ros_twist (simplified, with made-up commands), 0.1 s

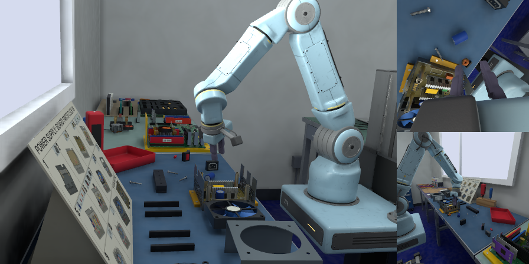R 430 -43 94, -20 -27 -94, -66 -67 33, 30. Base. Camera 693 1067 411, -18 -96 -21, -98 17 6

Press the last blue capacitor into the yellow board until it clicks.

twist: {linear: {x: 0.010, y: -0.017, z: 0.004}, angular: {x: -0.26, y: -0.19, z: -0.70}}
gripper: {position: 0.030}
cmd_vel: {linear: {x: 0.000, y: 0.000}, angular: {z: 0.00}}
